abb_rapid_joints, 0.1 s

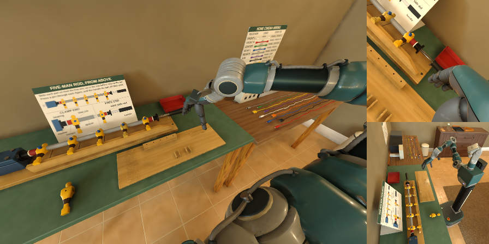R joints 33 119 -22 133 95 -52 37, 400 -338 218, -1 0 -100, 100 -1 -1, 96, tips 15 -12 123, 21 106 124, 4 106 125, -13 107 122, -28 104 102. Torso joints 654. Base. Head -38 41. Camera 132 -74 534, 59 -46 -66, -62 -78 0
MoveAbsJ [32.6,118.7,-21.9,132.7,94.9,-52.0,36.6], vmax, fine, tool0;
g_MoveTo 96.0;
Set_thumb [14.9,-12.0,123.1];
Set_index [21.1,105.6,124.2];
Set_middle [3.9,106.3,125.3];
Set_ring [-12.5,106.7,121.6];
Set_little [-28.2,104.3,102.2];
Set_torso [654.2];
Set_base [0.0,0.0,0.0];
Set_head [-38.4,40.5];

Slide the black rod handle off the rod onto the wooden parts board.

MoveAbsJ [32.4,118.7,-21.7,132.8,94.8,-52.1,36.8], vmax, fine, tool0;
Set_base [-1.2,-35.6,-1.2];
